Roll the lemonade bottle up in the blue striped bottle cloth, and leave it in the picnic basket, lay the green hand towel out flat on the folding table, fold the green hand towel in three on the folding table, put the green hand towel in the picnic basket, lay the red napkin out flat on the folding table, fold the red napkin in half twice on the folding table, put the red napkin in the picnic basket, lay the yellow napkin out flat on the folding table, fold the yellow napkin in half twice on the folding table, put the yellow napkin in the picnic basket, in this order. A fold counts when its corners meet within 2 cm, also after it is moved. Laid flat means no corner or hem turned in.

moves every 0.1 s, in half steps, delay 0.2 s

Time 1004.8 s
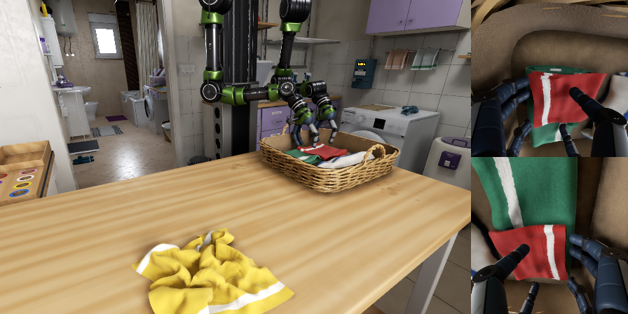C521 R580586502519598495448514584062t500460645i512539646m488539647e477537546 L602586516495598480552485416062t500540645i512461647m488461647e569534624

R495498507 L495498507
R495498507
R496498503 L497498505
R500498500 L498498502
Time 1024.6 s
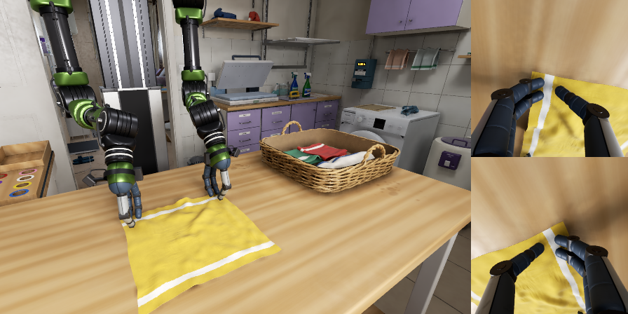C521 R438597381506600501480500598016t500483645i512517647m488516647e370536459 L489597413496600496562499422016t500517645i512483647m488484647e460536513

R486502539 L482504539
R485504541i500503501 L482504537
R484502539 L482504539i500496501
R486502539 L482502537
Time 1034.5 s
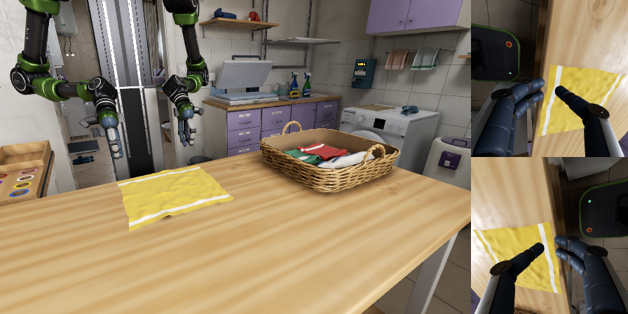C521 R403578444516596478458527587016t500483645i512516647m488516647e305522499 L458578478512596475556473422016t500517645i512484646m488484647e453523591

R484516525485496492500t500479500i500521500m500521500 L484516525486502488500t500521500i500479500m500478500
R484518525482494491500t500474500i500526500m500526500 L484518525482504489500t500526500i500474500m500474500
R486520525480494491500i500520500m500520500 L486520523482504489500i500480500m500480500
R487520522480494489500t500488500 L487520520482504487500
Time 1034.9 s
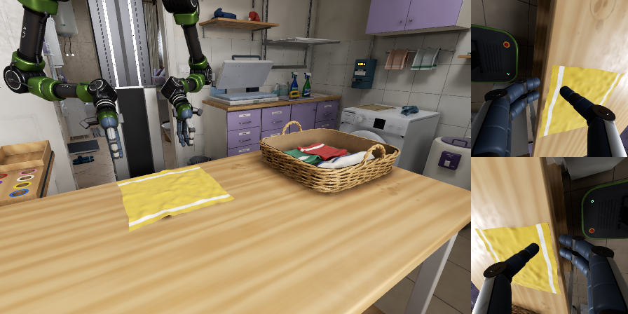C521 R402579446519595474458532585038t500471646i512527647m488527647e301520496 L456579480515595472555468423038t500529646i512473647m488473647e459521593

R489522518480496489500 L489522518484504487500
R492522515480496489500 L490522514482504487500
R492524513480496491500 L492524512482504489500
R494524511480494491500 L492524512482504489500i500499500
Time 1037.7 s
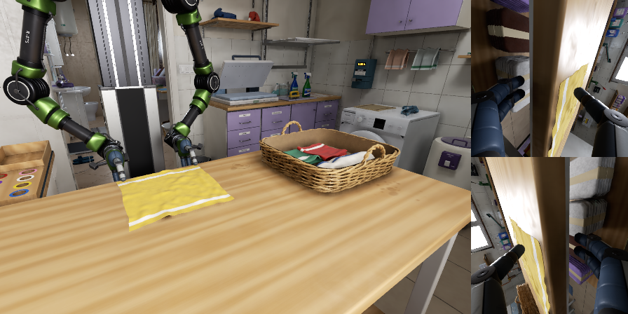C521 R407605438547553430472585546077t500452646i512546647m488546647e315529480 L461605472541554426528416455077t500548646i512453647m488453647e466529573

R508508487 L508508487
R505508493 L505508493
R502508498 L502508498
R500508500 L500508500
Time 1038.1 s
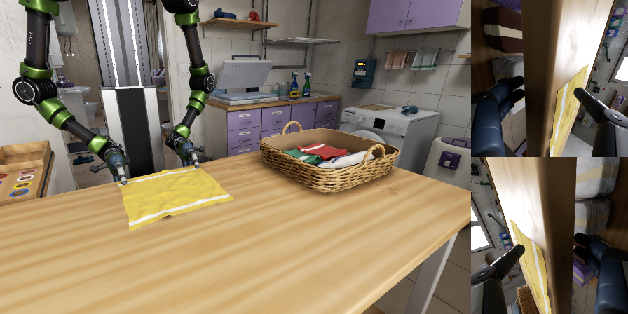C521 R409606435548553430472585545077t500452646i512546647m488546647e318530485 L464606469542553426528415455077t500548646i512453647m488453647e460530573

R500506500
R500504500 L500504500
R500502500 L500502500
hold
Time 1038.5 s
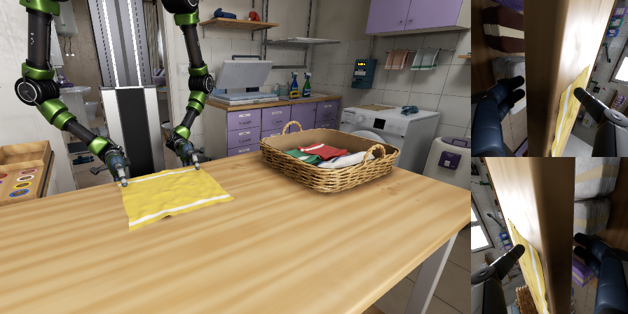C521 R409608434548553430472585545077t500452646i512546647m488546647e319531486 L464608468542553426528415455077t500548646i512453647m488453647e460531572

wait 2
R500502500 L498502500
R500506500 L498504500
hold
L500502502
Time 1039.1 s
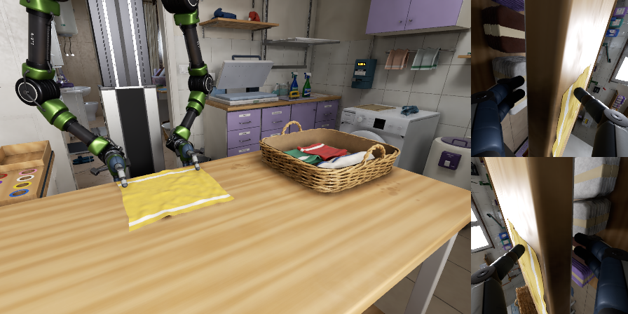C521 R409608434548553430472585545077t500452646i512546647m488546647e319531486 L464608468542553426528415455077t500548646i512453647m488453647e459531572

R497502505 L499502506
R493502509t500501500 L496502511
R492500513 L492500513
R490500516t500502500 L490500516
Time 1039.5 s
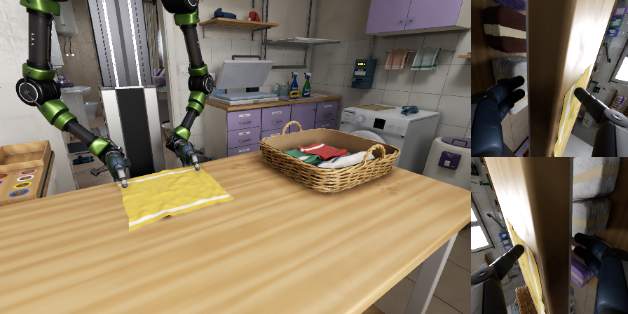C521 R409609435548553430473585545078t500451646i512546647m488546647e320531486 L464608469542553426528415455078t500548645i512453647m488453647e459531571

R490500516 L490500516
R490500516t500503500 L490500516
R490500514 L490500516
R490500514 L490500516
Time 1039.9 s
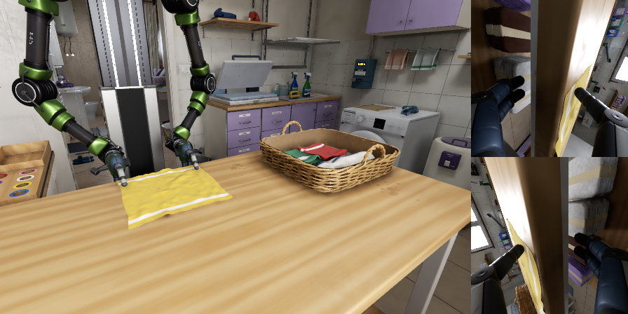C521 R408609437548553430473585545079t500451646i512546647m488546647e319531483 L462609471542553426528415455078t500549645i512453647m488453647e462531571

R490500514t500503500 L491500518
R490500516 L490500516
R490500516 L490500516
R490502516t500503500 L490500516
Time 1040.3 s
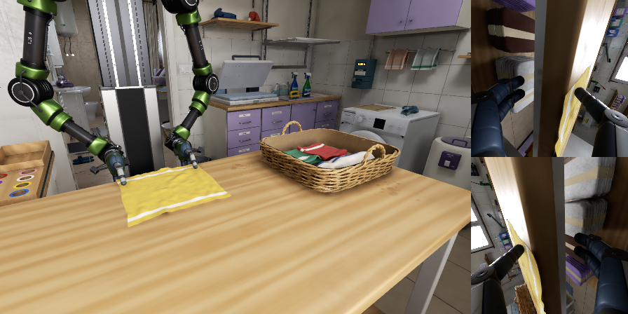C521 R406609439548553430472585545078t500451645i512546647m488546647e318530479 L461609473542553426528415455078t500549645i512453647m488453647e466530570

R490502516 L488500516t500498500
R490500516 L490500516
R490500516t500504500 L490500516
R490500514 L490500516
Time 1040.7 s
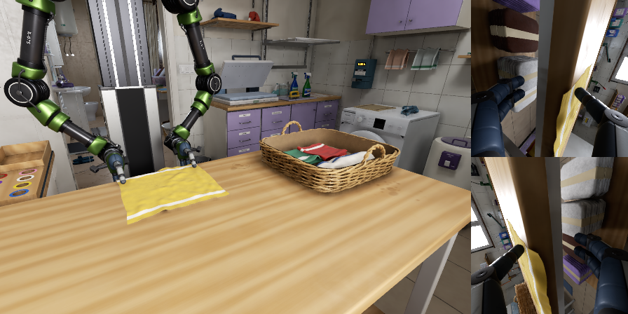C521 R405609442548553430473585545078t500451645i512546647m488546647e318530475 L459609476541553426528415455078t500549645i512453647m488453647e469530568

R492500513 L488500516
R490502516t500504500 L488500516
R490500516 L488500516
R490500516 L490500516
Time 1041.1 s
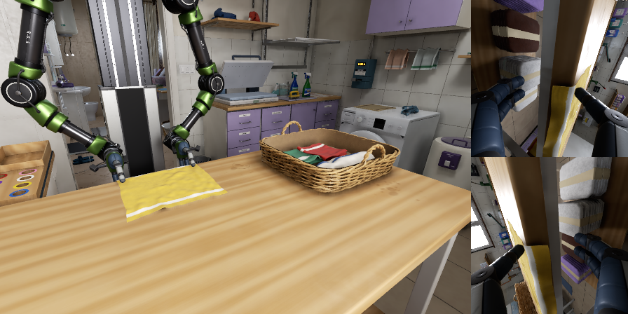C521 R403609444548552430473585545078t500451645i512546647m488546647e319530471 L458609478541553426528415455078t500549645i512453647m488453647e473530565

hold
hold
hold
Rt500504501
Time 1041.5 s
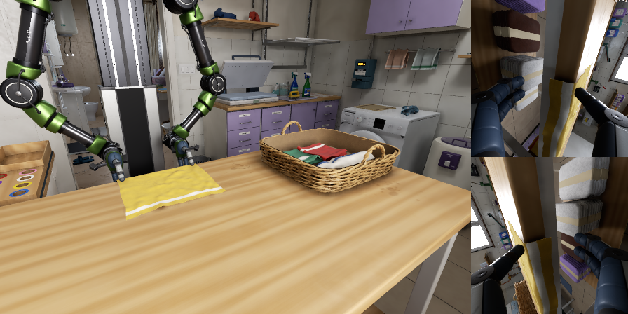C521 R402609446548553430473585545078t500451645i512546647m488546647e320530467 L456609480541553426528415455078t500549645i512453647m488453647e476530562

hold
Rt500505501
Rt500505500 Lt500497501
hold
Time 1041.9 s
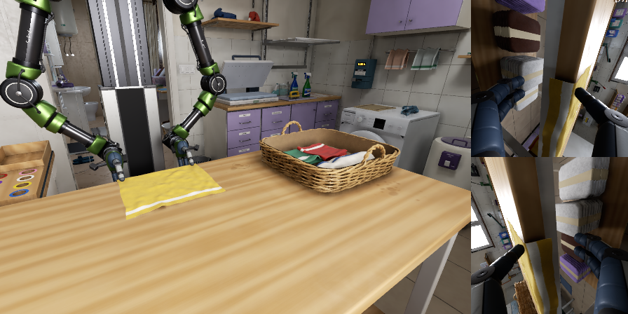C521 R402609446548552429473585545078t500451646i512546647m488546647e321530466 L456609481542553426528415455078t500549645i512453647m488453647e476530561

hold
Lt500498500
hold
R500500500 L500500500
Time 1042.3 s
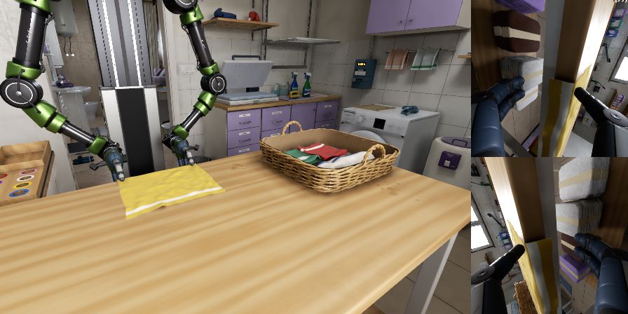C521 R402609446548552429473585545077t500452646i512546647m488546647e321530466 L456608481542553426528415455078t500548646i512453647m488453647e476530561

R500494502 L500494500
R498488502 L500488500
R498486502 L500484498
R500486500t500502500 L503486495t500500499
R505490493t500497500 L507490491t500501500
R510492486 L510494484
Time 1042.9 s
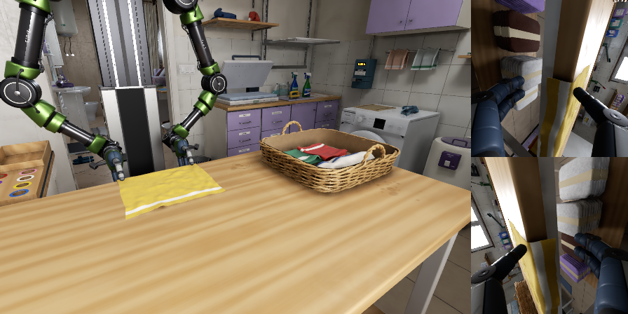C521 R402607446548553430472585545074t500456646i512546647m488546647e320529465 L456607480542553426528415455076t500547646i512453647m488453647e477529562

R515496479t500496500 L513496480
R516496475 L516496475t500501500
R516496475 L516496475
R516496475 L516496475
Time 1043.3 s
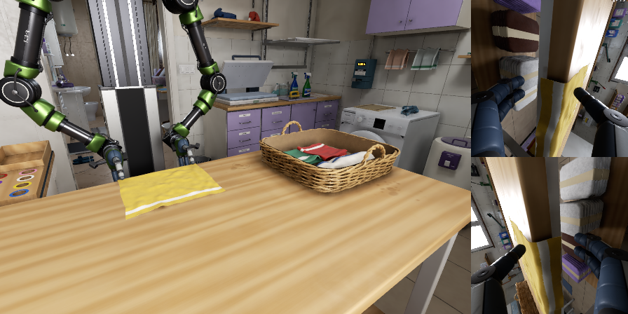C521 R403606444547553430472585545076t500453646i512546647m488546647e317529469 L458606478542553426528415455077t500548646i512453647m488453647e475529566

R516496475 L514496475
R514496477 L514496477
hold
hold
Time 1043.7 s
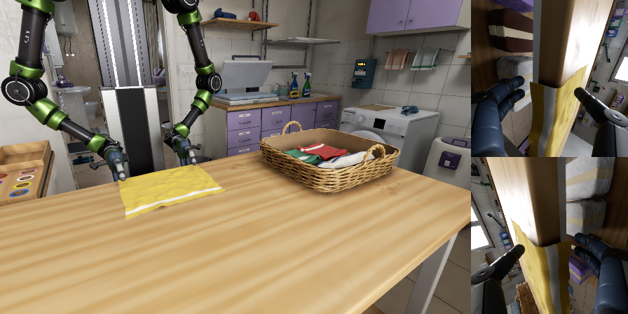C521 R406606440547553430472585545077t500452646i512546647m488546647e316529477 L460605474542553426528415455078t500548646i512453647m488453647e469529571

hold
hold
L500500500
hold
